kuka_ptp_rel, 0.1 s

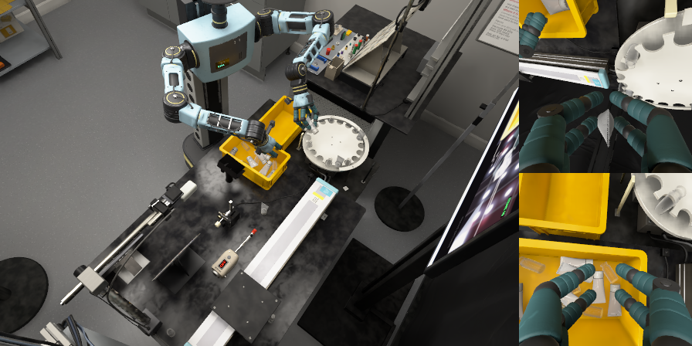R joints 96 34 -99 76 117 -70 14, 556 -90 928, -2 44 -90, 92 36 15, 23, tips 18 -20 131, 19 20 131, -19 20 131, -19 -20 131. L joints 111 35 -104 105 64 -61 2, 596 63 1024, 70 -16 -70, -7 95 -29, 7, tips 19 12 129, 19 -10 128, -19 -17 131, -19 18 131. Torso joints 634. Base. Camera 1170 -691 2110, -40 35 -85, 60 80 5

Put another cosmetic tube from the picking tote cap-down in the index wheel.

R: GRIP(23.3)
L: PTP_REL {A1 -1.47, A2 -0.46, A3 1.51, A4 -1.57, A5 0.21, A6 -0.72, A7 8.24}
L: GRIP(6.1)
